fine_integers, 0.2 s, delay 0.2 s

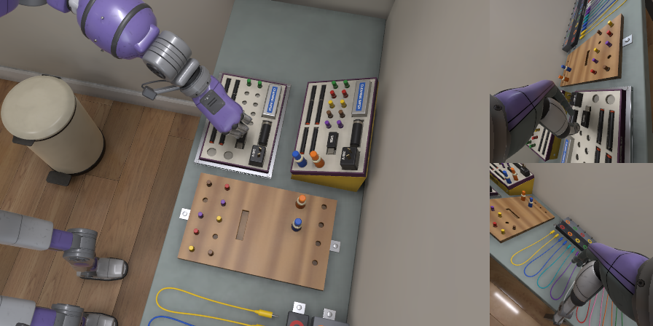R 362 -192 129, -10 0 -99, 99 0 -10, 96, tips 15 -12 123, 21 106 124, 4 106 125, -13 107 122. L 510 314 55, 34 25 -90, -63 77 -2, 8, tips 15 -30 124, 15 -63 125, 6 -44 73, -10 -40 66. Base. Camera 572 -119 914, -4 37 -93, 100 7 -2
36151,-19201,12947,-21698,-21710,1145,9600,1493,-1203,12306,2112,10565,12424,394,10633,12532,-1255,10669,12163,50993,31418,5525,-9206,25521,1738,820,1497,-3040,12417,1518,-6331,12507,624,-4390,7349,-968,-4012,6572,0,0,0

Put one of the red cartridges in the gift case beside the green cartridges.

36135,-19204,12972,-21697,-21709,1135,9600,1492,-1200,12307,2112,10562,12425,393,10631,12533,-1256,10666,12164,49988,21984,4546,-9176,25597,2013,859,1497,-2969,12468,1471,-6313,12496,654,-4402,7425,-969,-4013,6561,1,0,0
